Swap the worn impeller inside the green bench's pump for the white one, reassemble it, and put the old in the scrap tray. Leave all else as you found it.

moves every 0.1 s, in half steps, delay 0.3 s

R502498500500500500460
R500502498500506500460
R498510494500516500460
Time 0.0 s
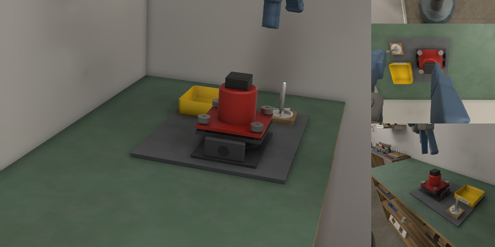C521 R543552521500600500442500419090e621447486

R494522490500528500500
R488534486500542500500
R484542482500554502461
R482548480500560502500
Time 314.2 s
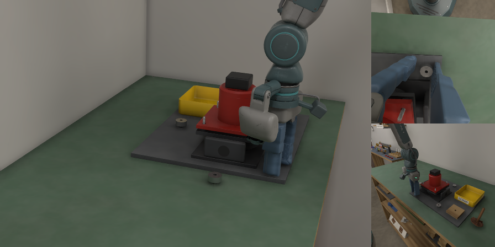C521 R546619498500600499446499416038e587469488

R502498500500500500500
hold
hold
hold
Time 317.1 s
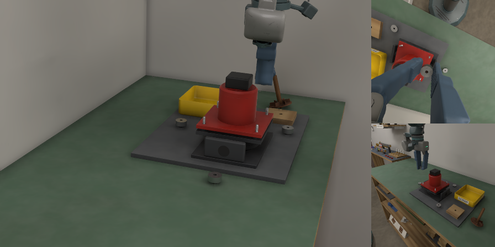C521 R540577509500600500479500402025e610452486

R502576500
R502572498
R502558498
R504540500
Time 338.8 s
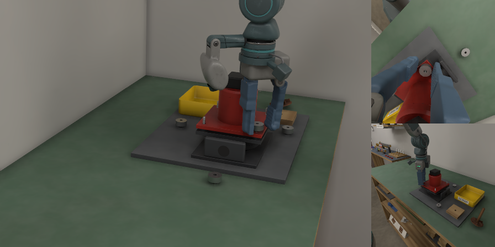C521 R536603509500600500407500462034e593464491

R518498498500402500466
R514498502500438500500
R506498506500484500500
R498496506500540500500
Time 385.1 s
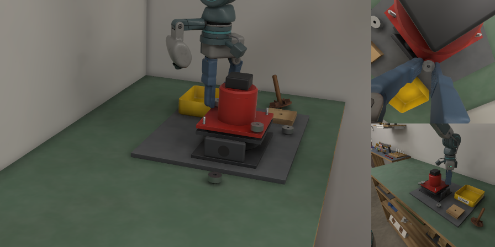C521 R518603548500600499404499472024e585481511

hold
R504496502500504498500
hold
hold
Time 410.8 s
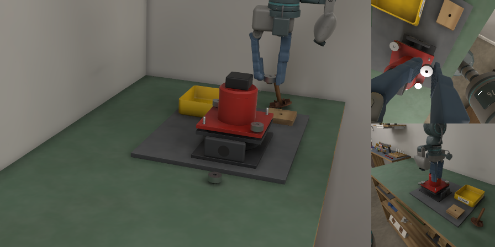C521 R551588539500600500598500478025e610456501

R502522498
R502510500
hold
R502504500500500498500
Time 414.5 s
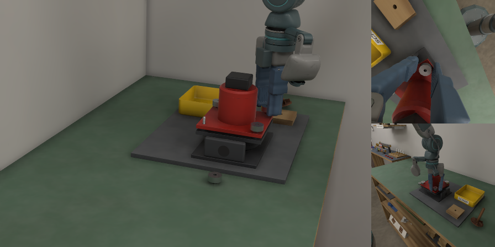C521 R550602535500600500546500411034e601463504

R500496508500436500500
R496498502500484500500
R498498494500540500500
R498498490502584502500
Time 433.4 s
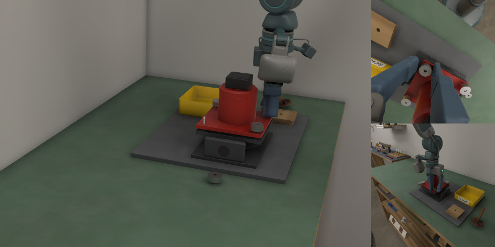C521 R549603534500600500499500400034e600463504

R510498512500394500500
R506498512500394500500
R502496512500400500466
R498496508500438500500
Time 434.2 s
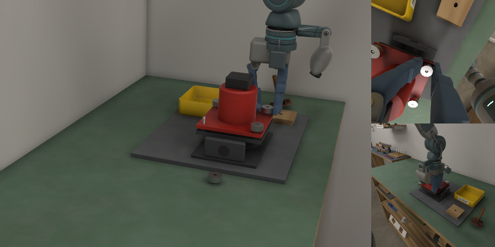C521 R551602539500600500597500478024e601463506

R498500488500608502500
R496498488500608502500
R494498490500608502500
R492498492500606502500
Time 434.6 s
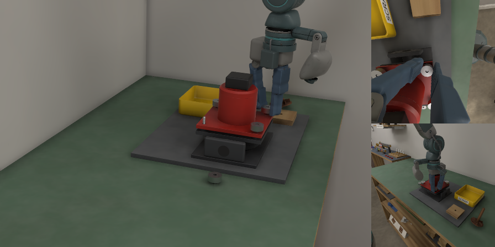C521 R551603537500600500568500427024e601463506

R492498494502598500500
R496498496502562500500
hold
hold
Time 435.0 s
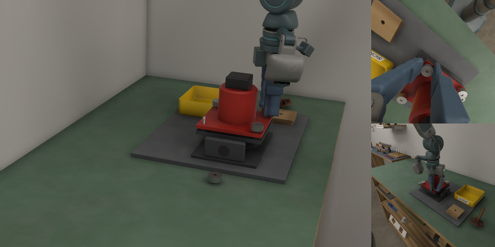C521 R549603535500600500497500400024e600463505

R502498498500500502500
hold
hold
R502498496502500500510
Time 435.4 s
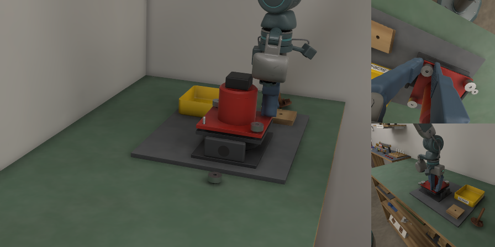C521 R548603535500600500478500402024e600464504

R502498492502494500500
R506498494500456500500
R512498502500416500500
R514498508500398500500
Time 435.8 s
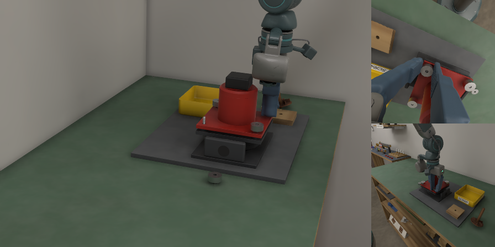C521 R548603535500600500479500402031e600463504

R514498508500394500500
R512498510500394500500
R508498512500394500500
R506498514500394500500
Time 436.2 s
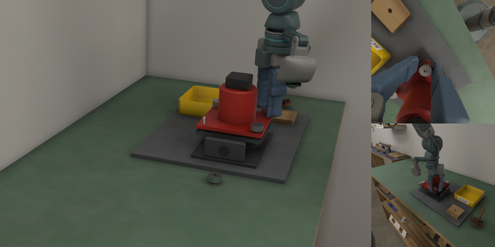C521 R550603535500600500538500407034e601463504

R504498514500402500466
R500496508500438500500
R496496502500484500500
R498498494502540500500
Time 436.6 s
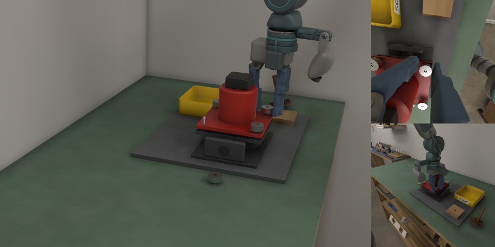C521 R552603538500600500592500461034e601463506

R500498488502584500500
R498498486500604502500
R496498486500608502500
R494498488500608502500
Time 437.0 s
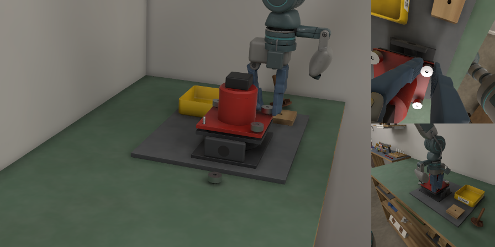C521 R551603538501600500591500458024e601463506

R492498490500606502500
R492498492500604502500
R490498492500598502510
R494498492502562500500
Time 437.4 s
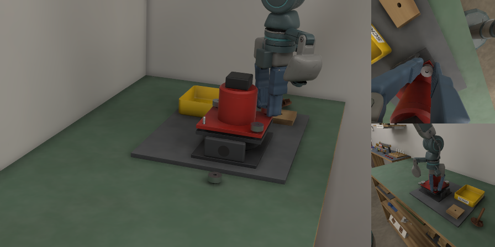C521 R550603536500600500534500406024e601463505

R498498492502516500500
R506498494500460502500
R512498502500416502500
R516498508500396500500
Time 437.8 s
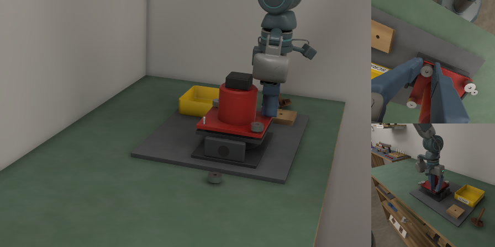C521 R548603535501600500479500402031e600464504

R514498508500394500500
R510498510500394500500
R508496512500394500500
R506496514500394500500
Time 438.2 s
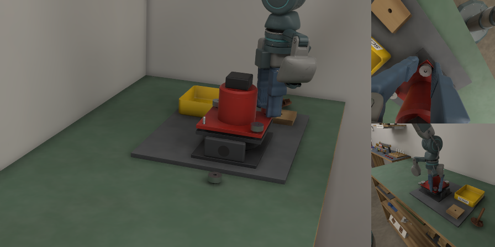C521 R550603535500600500538500407034e601463504

R504498512500402500466
R500498508500438500500
R496498502502484500500
R500498494502540500500
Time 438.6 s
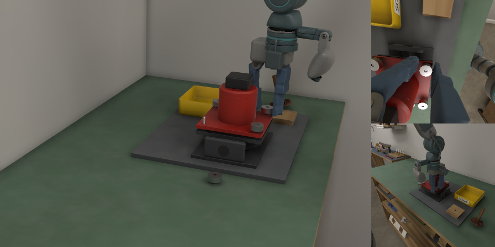C521 R551603538500600500592500460034e602463506

R500498490500584500500
R498498488500604502500
R496498488500606502500
R494498488500606502500
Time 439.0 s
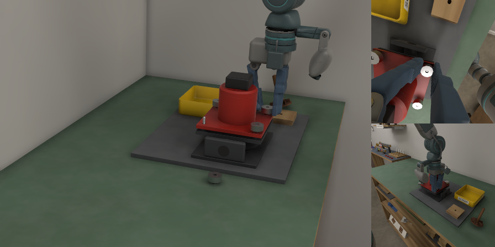C521 R551603538500600500591500458024e601463506

R494498490500606502500
R492498492500606500500
R492498492500598500510
R494498492502562500500
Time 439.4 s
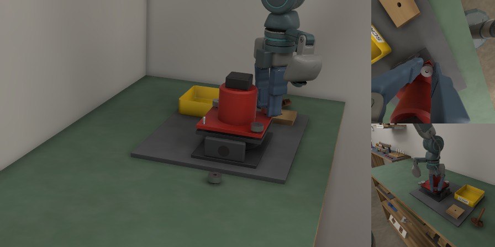C521 R550603536500600500534500406024e601463505

R498498492502516502500
R506498496500460502500
R514498502500416500500
R516498506500396500500
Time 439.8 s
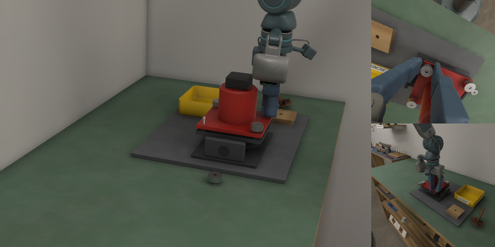C521 R548603535500600500478500402034e600464504

R514498508500394500500
R510496510500394500500
R508498512500394500500
R506498514500394500500
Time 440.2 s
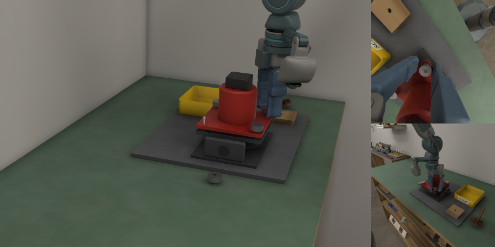C521 R550603535500600500537500407034e601463504

R504498514500400500466
R500496508502436500500
R496498502502484500500
R498498494500540500500
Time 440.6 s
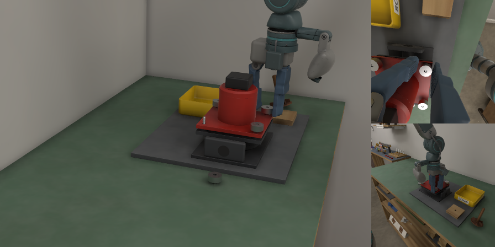C521 R551603538500600500592500460034e601463506

R500498488500584500500
R498498486500604500500
R496498486500608502500
R494498488500608502500
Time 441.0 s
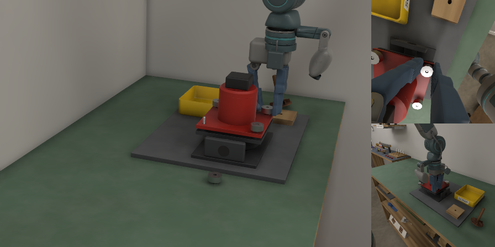C521 R551603538500600500591500459024e601464506

R492498490500606502500
R492498492500606502500
R490498492502598500510
R494498492502562500500
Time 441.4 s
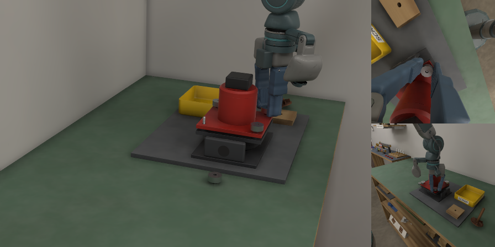C521 R550603536500600500535500406024e601463505

R498498492500516502500
R504498494500460502500
R512498500500416502500
R516498506500396500500
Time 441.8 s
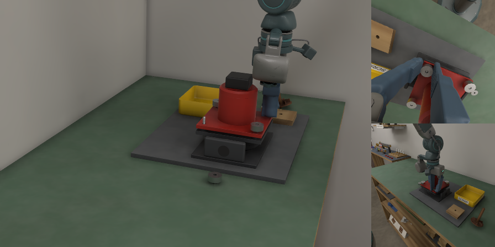C521 R548603535501600500479500402031e600464504

R514498510500394500500
R510498512500394500500
R510498512500394500500
R508496512502394500500
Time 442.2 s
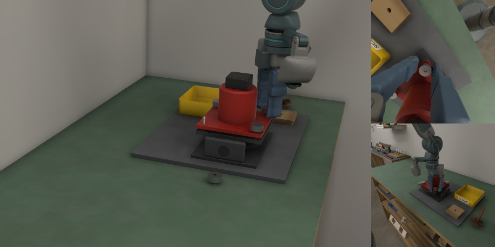C521 R550603535500600500538500407034e601463504

R504496512502402500500
R502498508500438500500
R502498504500476500500
R502498500
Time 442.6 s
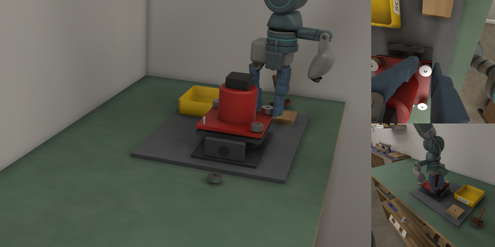C521 R552603538500600500592500461034e601463506

hold
R502498498500502500466
R498498500
R496498500500508500500
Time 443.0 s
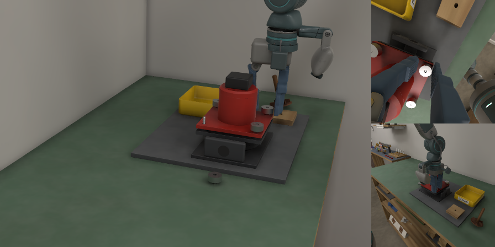C521 R552603539500600500598500479034e601463506

R500498492500544500500
R500498488500582500500
R498498486500602502500
R496498486500606502500
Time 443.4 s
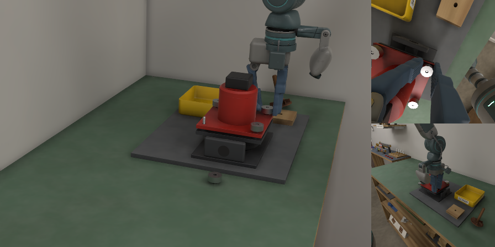C521 R551603539500600500596500473024e601464506

R494498488500606502500
R492498490500606502500
R492498492500608502500
R490498492502600500510
